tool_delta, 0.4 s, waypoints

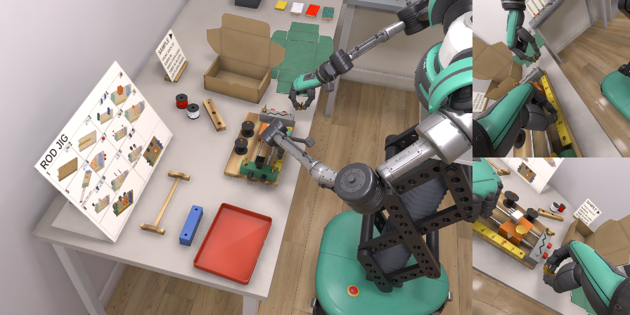R 232 1077 1202, 1 100 0, -96 1 28, 8, tips 15 34 124, 24 57 126, 7 57 125, -10 42 56, -22 42 51. L 154 1112 1007, 0 100 0, -27 0 -96, 0, tips 14 -40 124, 17 -51 125, 6 -44 68, -10 -41 61, -21 -40 55. Base. Camera 1157, 1 75 67, 100 -1 0

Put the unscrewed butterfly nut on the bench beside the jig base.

R487490560500500500492t501512496i498493497m499495497r500500500l501499501 L500501504500500500501t501496499i500505499m500500500r500500500l501500501 B500500500
